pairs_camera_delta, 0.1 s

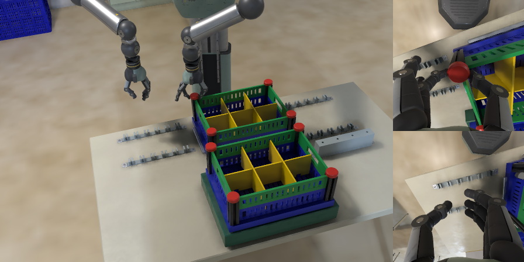R -253 -160 1877, 7 76 64, 99 -11 3, 24, tips 0 -22 145, 23 20 147, 0 20 147, -23 19 147. L -10 -160 1958, 6 75 66, 99 4 -13, 33, tips 0 26 144, 23 -78 145, 0 -24 146, -23 -79 145. Base. Camera 1314, -6 -76 -65

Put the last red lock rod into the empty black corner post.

R: position x=+0 y=+0 z=+0 rotation rx=+0.0 ry=+0.0 rz=+0.1 grip=+1 thumb thumb_x=+0 thumb_y=+0 thumb_z=+0 index index_x=+0 index_y=+0 index_z=+0 middle middle_x=+0 middle_y=+0 middle_z=+0 ring ring_x=+0 ring_y=+0 ring_z=+0 | L: position x=+0 y=+2 z=+2 rotation rx=-0.1 ry=-0.2 rz=+0.2 grip=-15 thumb thumb_x=+0 thumb_y=-36 thumb_z=-18 index index_x=+0 index_y=+0 index_z=+0 middle middle_x=+0 middle_y=+52 middle_z=-35 ring ring_x=+0 ring_y=+0 ring_z=+0 | base forward=+0 left=+0 turn_left=+0.0
